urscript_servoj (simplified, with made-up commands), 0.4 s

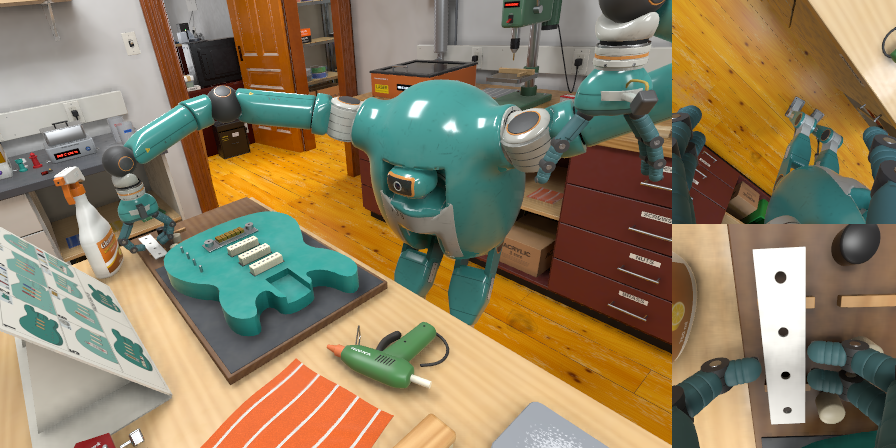R joints 119 82 -114 60 -62 76 9, 561 -528 890, -2 -1 -100, -97 23 1, 33, tips 0 -25 130, 12 25 130, -12 25 130. L joints 85 124 -23 119 -47 110 -23, 287 380 1134, 0 1 -100, 50 -87 0, 126, tips 0 75 145, 12 -74 147, -12 -74 147. Torso joints 405. Base. Camera 959 438 1397, -67 -57 -48, -60 79 -11
right: servoj([2.0728, 1.4247, -1.9983, 1.0501, -1.0858, 1.3273, 0.1645])
right: rq_move(188)
right: set_thumb([0.000, -0.025, 0.130])
right: set_index([0.012, 0.025, 0.130])
right: set_middle([-0.012, 0.025, 0.130])
left: servoj([1.4771, 2.1638, -0.4101, 2.0710, -0.8233, 1.9246, -0.4046])
left: rq_move(0)
left: set_thumb([0.000, 0.075, 0.145])
left: set_index([0.012, -0.074, 0.147])
left: set_middle([-0.012, -0.074, 0.147])
set_torso([0.405])
set_base([0.000, 0.000, 0.0000])

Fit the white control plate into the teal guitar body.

right: servoj([2.0632, 1.4230, -1.9974, 1.0521, -1.0849, 1.3170, 0.1650])
right: rq_move(196)
right: set_thumb([0.000, -0.022, 0.130])
right: set_index([0.012, 0.022, 0.130])
right: set_middle([-0.012, 0.022, 0.130])
set_base([0.000, 0.000, 0.0001])
